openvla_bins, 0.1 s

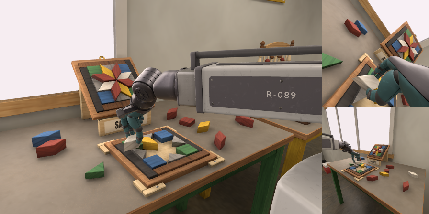R -87 94 773, 11 89 45, -61 -29 74, 33, tips 16 19 122, 24 68 123, 7 67 123, -8 29 65, -17 31 57. Base. Camera 1281, 5 -94 -34

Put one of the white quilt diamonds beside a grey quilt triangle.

129 127 128 128 128 128 52 128 128 128 128 128 128 128 128 128 128 128 128 128 128 128 123 115 128
